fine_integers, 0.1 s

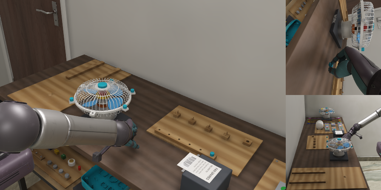R 447 -240 29, 58 -25 -78, 39 92 0, 3, tips 15 34 124, 16 59 126, 7 44 67, -9 41 60, -21 40 54. Base. Camera -213 -782 751, 68 52 -52, 63 -78 3
44686,-24021,2933,4923,24174,-1727,289,1523,3373,12435,1590,5886,12632,672,4439,6716,-940,4088,5986,-2091,4005,5431,0,0,0

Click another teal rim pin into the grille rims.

45628,-25173,2482,6619,23841,-2319,0,1590,3927,12300,1668,5334,12486,670,4443,6712,-949,4106,5960,-2005,3981,5374,1,0,0
